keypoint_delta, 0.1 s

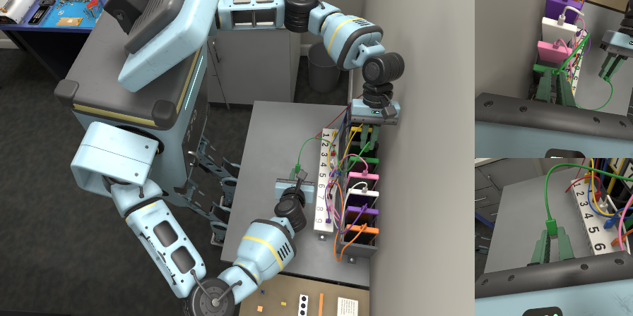R 44 933 439, 16 52 84, 98 -1 -19, 14. L 233 794 446, -10 87 -49, -98 0 20, 11. Base. Camera 1025, -14 87 48, 99 16 0

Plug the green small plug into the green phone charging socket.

R503503503516495500488495505 L502523495511500499490500503 B500500500
